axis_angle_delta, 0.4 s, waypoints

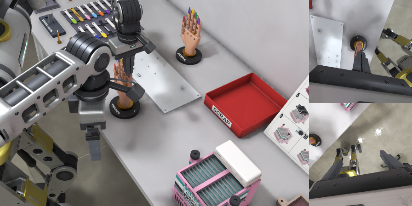R 296 -274 1157, 0 0 -100, 0 -100 0, 110. L 385 95 1008, 0 0 -100, -89 -46 0, 1. Base. Camera 334 -767 1758, 11 68 -72, 99 -10 6

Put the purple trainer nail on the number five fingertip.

right position: 0.0 0.0 0.0
left position: 0.0 0.1 -0.3; rotation: 0.29 0.94 0.16 0.1; gripper: 0.0
base: 0.0 0.0 0.0
